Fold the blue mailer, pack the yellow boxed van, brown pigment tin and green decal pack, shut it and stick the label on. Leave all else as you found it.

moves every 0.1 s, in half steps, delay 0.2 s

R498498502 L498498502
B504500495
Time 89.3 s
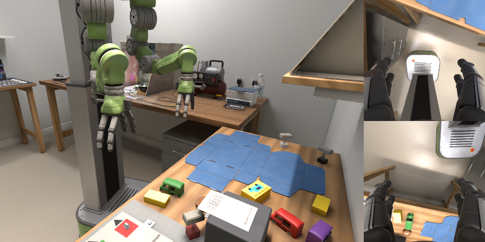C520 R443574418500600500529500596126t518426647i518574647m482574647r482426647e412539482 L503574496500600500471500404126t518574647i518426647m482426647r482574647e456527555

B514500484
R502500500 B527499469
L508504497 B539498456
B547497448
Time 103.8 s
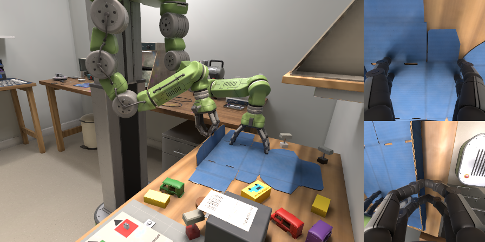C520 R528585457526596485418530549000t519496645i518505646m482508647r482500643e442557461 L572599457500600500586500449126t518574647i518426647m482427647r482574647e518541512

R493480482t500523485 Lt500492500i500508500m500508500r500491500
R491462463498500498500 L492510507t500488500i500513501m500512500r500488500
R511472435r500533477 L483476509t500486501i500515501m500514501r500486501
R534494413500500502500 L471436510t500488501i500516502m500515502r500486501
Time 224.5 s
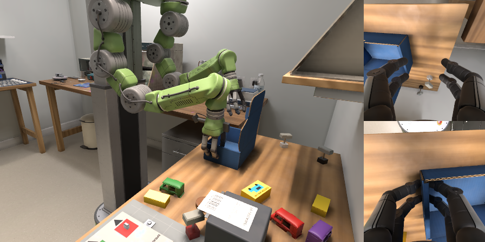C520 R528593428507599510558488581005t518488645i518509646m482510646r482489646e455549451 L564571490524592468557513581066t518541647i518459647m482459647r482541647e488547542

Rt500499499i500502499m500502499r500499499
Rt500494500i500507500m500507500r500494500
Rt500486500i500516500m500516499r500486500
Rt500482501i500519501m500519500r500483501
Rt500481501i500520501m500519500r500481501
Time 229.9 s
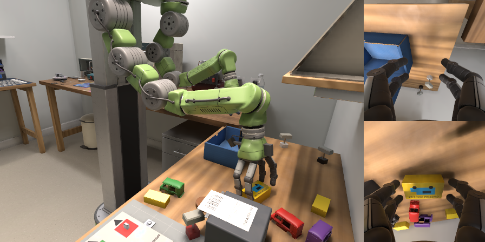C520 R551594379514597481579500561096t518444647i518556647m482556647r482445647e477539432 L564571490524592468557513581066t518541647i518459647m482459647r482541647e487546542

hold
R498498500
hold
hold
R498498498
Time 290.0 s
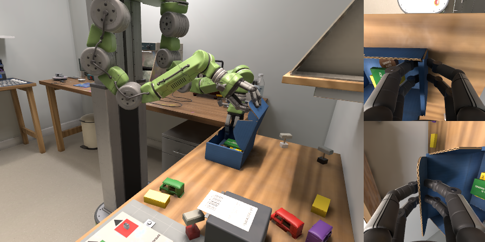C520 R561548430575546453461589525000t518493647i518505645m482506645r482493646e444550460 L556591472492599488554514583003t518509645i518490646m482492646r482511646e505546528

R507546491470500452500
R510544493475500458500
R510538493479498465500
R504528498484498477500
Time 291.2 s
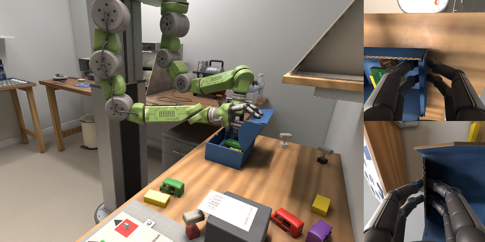C520 R564556428584490447509599495000t518494646i518506646m482506646r482494646e434560460 L557591471492599489554514583003t518509645i518490646m482491646r482510646e504546528

R469474520521498537500
R475480516516498529500
R485488511511498519500
hold
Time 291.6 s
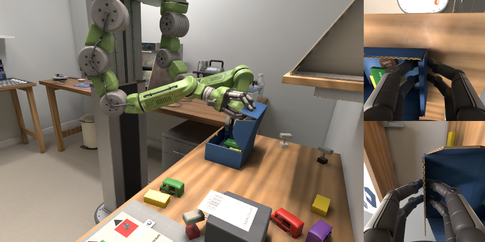C520 R557551432583522448482598512000t518494646i518506646m482506646r482494646e430555460 L556591472492599489554514583003t518509645i518490646m482491646r482510646e504546528

R498498502500500502500
hold
Rt500518490i500472482m500472482r500526485 Lt499479489i501535477m501531480r501467480
Rt500508496i500486493m500487493r500512494 Lt500490496i500517492m500515493r500484493
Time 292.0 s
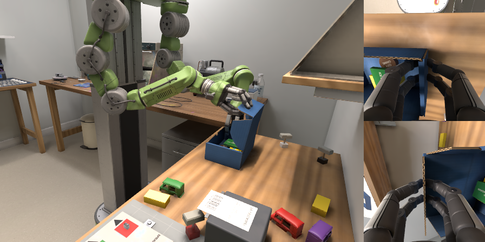C520 R555550434581531450473595517000t518494646i518506646m482506646r482494646e431554460 L556591472492599489554514583003t518509645i518490646m482491646r482510646e504546528

R498498500502500502500t500499500i500500501m500500501r500500501 Lt501500500i500500501m500500501r500499500
R498496500502500504500i500501500m500501500r500499500 Lt500501500i500499500m500499500r500501500
R498496502502500504500t500499500i500501500m500501500r500499500 Lt500501499i500499499m500499499r500501499
R496496502502500504500t500499500i500502499m500502499r500499499 Lt500501499i500499499m500499499r500501499
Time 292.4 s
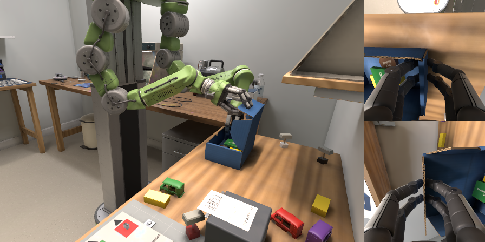C520 R555549434580533450472595517000t518492646i518508647m482508647r482492647e432554460 L556591472492599489554514583006t519511646i518489647m482490647r482512647e504546528

R492494505502500504500t500497499i500503499m500503499r500497499 Lt500503499i500497499m500497499r500503499
R483488509504500506500t500489500i500510500m500510500r500490500 Lt500511501i500489500m500487500r500510500
R471478516505500510500t500485500i500515500m500515500r500485500 Lt500517501i500484500m500483500r500515500
R456468525505500510500t500483501i500518501m500518501r500482501 L498490502t500519502i500482501m500481501r500518501
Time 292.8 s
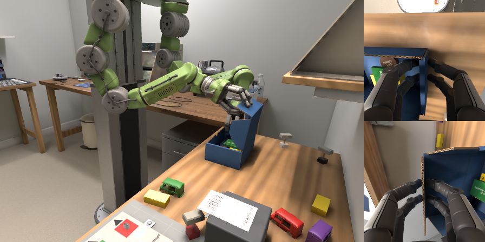C520 R554549434579536451469593519005t518489646i518510646m482511646r482489646e433553460 L556591471492599488554514583012t519514645i518486646m482487646r482515646e504546528

R446462532505500508500t500488500i500514500 L498476504t500518500i500482500m500482500r500518500
R473454536507500512500m500508500r500492500 L500470506t500518500i500482500m500482500r500518500
R515446541509500517500 L500468506t500518500i500481500m500481500r500518500
R549444543514500523500 L504470506t500518500i500481500m500481500r500519500
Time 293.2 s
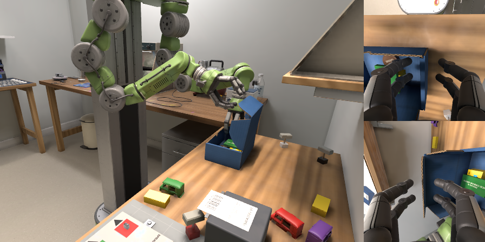C520 R545542440577544453463590523042t518470647i518529647m482528647r482472647e429551460 L556588472492599488554514583056t519537647i518465647m482465647r482535646e504545528

R567446539516500527500m500501500r500499500 L504470506i500486500m500486500r500514500
R568466521516500529500 L507476512496500502500
R560494496518500531500 L511484519490498505500
R553512480520500531500 L514494523486498507500
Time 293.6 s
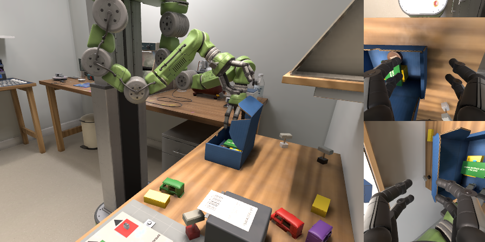C520 R557531448567561458448579532046t518469646i518531646m482531646r482469646e452543464 L557581473492599488554515583097t519557647i518444647m482444647r482556647e505542528

R548520470520500529500 L516504523487498509500i500499500r500501500
R532516478514498521500 L518510523487498509500
R511508489 L520512523485498509500
L518512523485500509500
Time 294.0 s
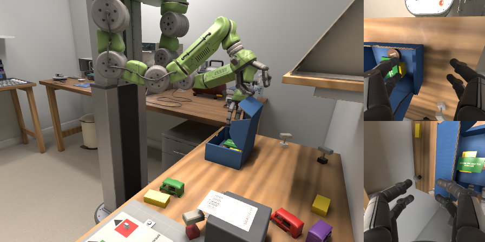C520 R568535444551580468432560542046t518469646i518531646m482531646r482469646e472531462 L561581478487597478552526582100t519558647i518442647m482443647r482558647e507542530

L516510523485500509500
R496498500 L509508517490498507500
L503504508496498502500
hold
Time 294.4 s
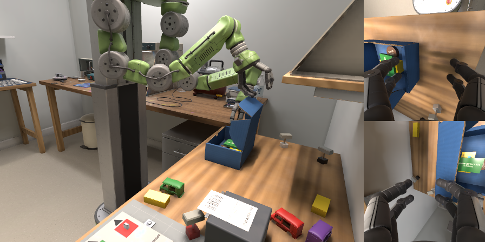C520 R569535444550581469431559542046t518469646i518531646m482531646r482469646e474529461 L565584482479592467549539578100t519558646i518442647m482443647r482558647e509544533

L498498498
hold
hold
hold
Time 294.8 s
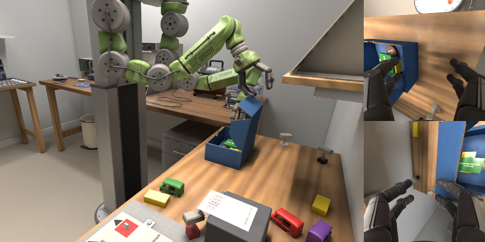C520 R569535443550581469431559542046t518469646i518531646m482531646r482469646e475530461 L566584483479592466548540578100t519558646i518442647m482443647r482558647e510544533

hold
R496498498 L498498498
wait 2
L496500500
R498502500502500502500 L496502500
R498512500505502508500 L498510498500502500500
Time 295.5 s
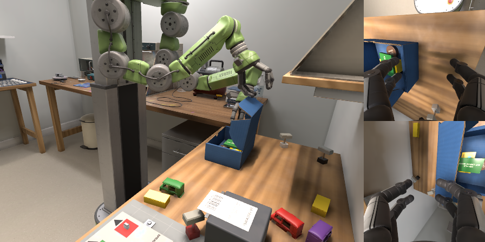C520 R568535443550581469431559542046t518469646i518531646m482531646r482469646e474530461 L566584482479592466548539578100t519558646i518442647m482443647r482558647e510544533

R498520498507502512500 L500518496
R498522498507500514500 L500520498
R496518498509500513500 L500518500
R496514498507502510500 L498516500
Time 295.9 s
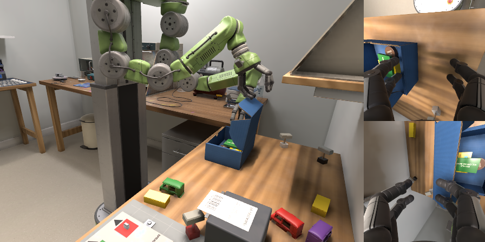C520 R568538443546584472428554545046t518469646i518531646m482531646r482469646e476528461 L565586482479592467549540578100t519558646i518442647m482443647r482558647e510545533

R492516501507500512500 L496516500
R479528510511500519500 L496514500i500504501
R467538518516500527500 Lm500504501
R458548525518500529500 Li500506501m500505501
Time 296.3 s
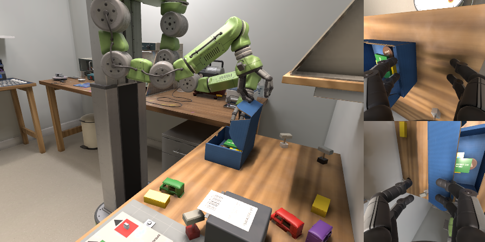C520 R567542444537590476424544547046t518469646i518531646m482531646r482469646e478526459 L566588482479591465549541577104t519558646i518438646m482439646r482558647e510546533

R454552525518500529500i500501501 Lm500506501
R456558523516500529500 L496512500506500498500i500507502m500507502
R463558519516500525500m500502501 Li500508502
R473556514511500519500 Lm500507502
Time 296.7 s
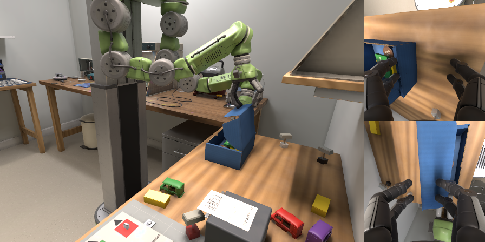C520 R559552449518598489417521552045t518469646i518530646m482530646r482469646e478524459 L566588482478591464549542577104t519558646i518439645m482439646r482558647e510546533

R477552512507500512500 Li500509502m500508502
R479544512500500500500 Li500510502m500509502
R481538511495500490500t500500501r500500501
R479546512493500488500t500505500i500494499m500494499r500507500 Li500511503m500508502
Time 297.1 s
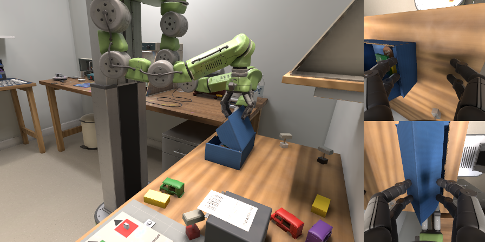C520 R552564453504600497415505553048t518468646i518532647m482532647r482468646e477526458 L566588482478591464549542576104t519558646i518439646m482439646r482558647e510546533

R479552510493500488500t500510499i500490498m500490498r500513499
R481558511493500490500 Li500510503m500507502
R479562512496500496500 Li500510503
R477562512t500514498r500518498
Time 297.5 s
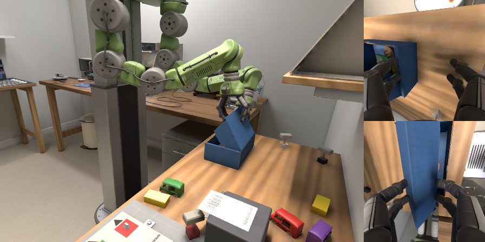C520 R550567454517598491417519552051t518461647i518528646m482528646r482461646e469534460 L565588482478591465549541576102t519558646i518441646m482442646r482558647e510546533

R475562514507500516500t500517498i500497499m500497499r500521498 Li500510502m500505502
R471562516514500527500t500520498i500496499m500496499r500524498
R469562516521500537500t500521498i500495499m500496499r500526498 Li500510502m500505502
R490520505518500529500t500505500i500498500m500499500r500511500
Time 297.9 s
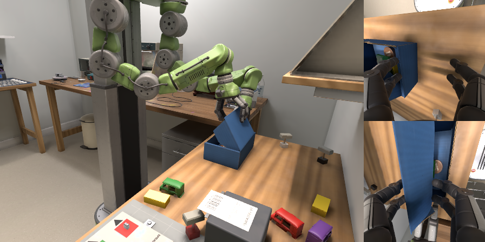C520 R548569456523596486419527552050t518456646i518522645m482522645r482456646e463539461 L565588482478591465550541576101t519558646i518441646m482443646r482558647e510546533

R490522505516500527500t500504500r500512499
R490526505514500523500t500505499i500494498m500495498r500514498
R492526503511498517500t500506499i500491498m500492498r500517498 Li500511502
R494524500507498512500i500494499m500495499r500514499
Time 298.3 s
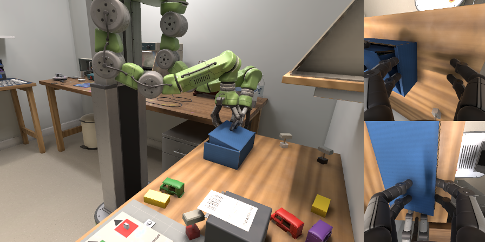C520 R544578458504600498416504554042t518470646i518528647m482527646r482464647e468536460 L566588482478591464549542576101t519558646i518441646m482442647r482558647e510546533

R498518500t500495502i500509502m500509502r500498502
R500508500t500493502r500492502
Rt500491502
R500506498t500492501r500492501 Lm500507501
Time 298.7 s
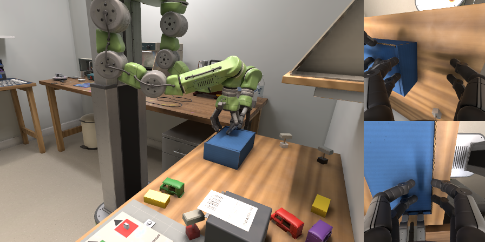C520 R543582459496600503415495553031t518475645i518522645m482523645r482477645e470536459 L566588482478591464549542576101t519558646i518441647m482441647r482558647e510546533

Rt500492502r500492501 Li500511502
Rt500492502r500492501
Rt500492502r500492501e500486500 Lm500507501e494506498
Rt500491502r500493501
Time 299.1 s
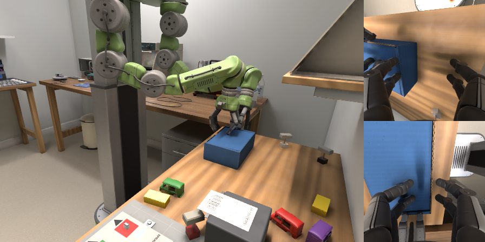C520 R542581459496600503415495553043t519472646i518531647m482531647r482472646e470536459 L566588482478591464549542576101t519558646i518441647m482441647r482558647e510546533

Rr500494501
R502498496500500500500t500500501i500496500m500497500r500500501 L498514500t500497500i500508501m500507501r500497500
R501466492498500498500t500508501i500490500m500491500r500508501 L498508500t500495500i500506500m500506500r500495500
R501438484493500490500t500513500i500488500m500488500r500512500 L498502500i500505500r500495500
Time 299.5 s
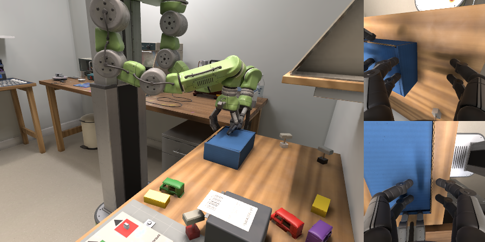C520 R542581459496600503415495553044t519471646i518531647m482531647r482468646e470534459 L566588482478591464549542576101t519558646i518441647m482441646r482558647e510546533

R498444470486500475500t500507499i500494500m500494500r500513500 L498494502t500497500i500506500r500495500
R491470455477500464500t500505499i500495500m500495500r500506500 L498480500i500507501m500507501r500495500
R488486447473500458500t500503499i500497499r500502499 L498460498504504496500t500499500i500507501m500507501r500495500
R488494447473500456500t500513496i500484494m500484495r500514495 L499446492504510494500t500498500i500506500m500506500r500495500
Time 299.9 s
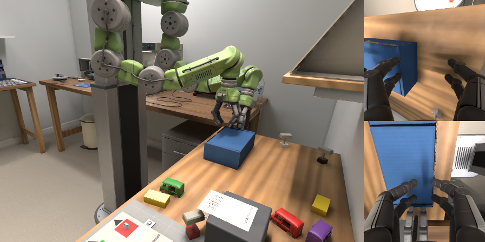C520 R543572455505600497416506553025t519480647i518521647m482521647r482478647e466532459 L566587482478591465549541577094t519553646i518443646m482443646r482553647e510546533

R490496447473500458500t500501500i500499500m500498500r500502500 L505454484503518492500t500498500i500505500m500505500r500495500
R492496446473500458500t500497501m500502501 L512468477503526490500t500497500i500505500m500505500r500495500
R492498446473500456500 L516478477503530488500t500496500i500505500m500505500r500495500
R492498446473502456500 L514482477503530488500t500496500i500505500m500505500r500495500
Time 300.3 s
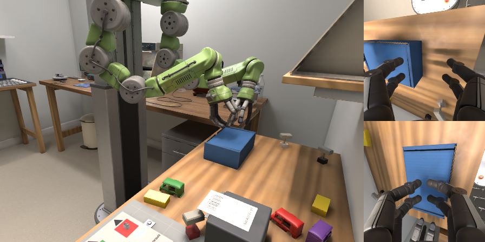C520 R541570443535591477423542548008t519488645i518511644m482512644r482487645e448543460 L566578480480593469556537574084t519551646i518451646m482451647r482547647e512541531

R492498446473502456500 L512482475503530488500t500496500i500505500m500505500r500495500
R492498448473500456500 L512480475503530486500t500496500i500505500m500505500r500495500
R492498446473500456500 L512480477501530486500t500496500i500505500m500505500r500495500
R492500446473500456500 L512480477501530488500t500495500i500505500m500505500r500495500
